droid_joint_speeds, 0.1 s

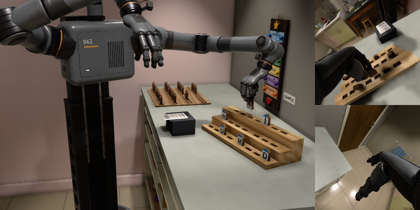R joints 91 55 -52 105 -108 97 -114, 505 -21 1240, 0 0 -100, 100 0 0, 96, tips 17 -13 122, 29 106 123, 6 107 125, -18 107 121. L joints 3 81 3 84 109 -104 -97, 405 548 1004, -3 13 -99, 13 98 13, 7, tips 16 -36 123, 25 -59 125, 6 -59 124, -13 -42 56. Torso joints 712. Base. Camera 1330 -488 1400, -81 50 -30, 52 85 -1

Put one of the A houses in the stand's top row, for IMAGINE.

[0.00, 0.00, 0.00, 0.00, 0.00, 0.00, 0.00, 0.00, 0.000, 0.000, 0.000, 0.000, 0.000, 0.000, 0.000, 0.000, 0.000, 0.000, 0.000, 0.000, 0.00, 0.00, 0.00, 0.00, 0.00, 0.00, 0.00, 1.00, 0.000, 0.000, 0.000, 0.000, 0.000, 0.000, 0.000, 0.000, 0.000, 0.000, 0.000, 0.000, 0.000, 0.000, 0.000, 0.00]
